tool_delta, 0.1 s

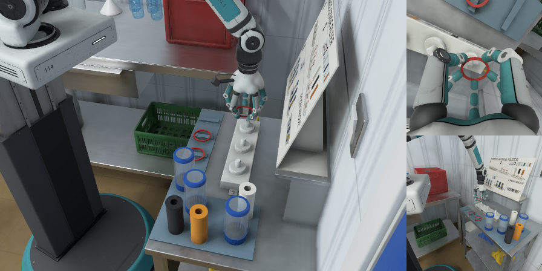R 128 702 950, 0 100 0, 69 0 73, 54, tips 0 -34 146, 35 -11 146, 21 29 146, -20 28 146, -32 -11 146. Base. Camera 807, 0 65 76, 100 1 0

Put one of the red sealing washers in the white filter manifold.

R485503522500499502485t500509497i489503497m493490496r506491496l511503496
